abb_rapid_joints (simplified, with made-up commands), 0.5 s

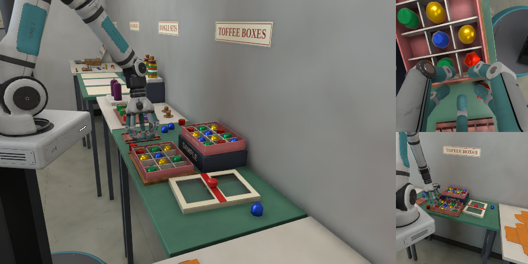R joints -47 10 132 -23 43 -78, 357 227 72, 16 -22 -96, -77 58 -26, 42, tips 0 -29 147, 27 -9 147, 17 23 147, -17 23 147, -27 -9 146. Torso joints 605. Base. Camera 631 -782 473, -6 94 -34, 100 8 3
MoveAbsJ [-47.5,10.4,132.0,-22.7,42.9,-77.6], v10, fine, tool0;
g_MoveTo 41.8;
Set_thumb [0.0,-28.7,146.5];
Set_index [27.1,-8.7,146.6];
Set_middle [17.3,23.2,146.8];
Set_ring [-17.1,23.5,146.5];
Set_little [-27.2,-8.8,146.3];
Set_torso [604.7];
Set_base [0.0,0.0,0.0];

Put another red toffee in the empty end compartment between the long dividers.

MoveAbsJ [-56.6,12.5,130.5,-19.7,48.5,-76.9], v150, fine, tool0;
g_MoveTo 41.7;
Set_thumb [0.0,-27.8,146.5];
Set_index [27.3,-8.6,146.6];
Set_middle [17.0,22.7,146.7];
Set_ring [-17.2,23.5,146.5];
Set_little [-26.6,-9.0,146.3];
Set_base [0.2,0.1,0.0];
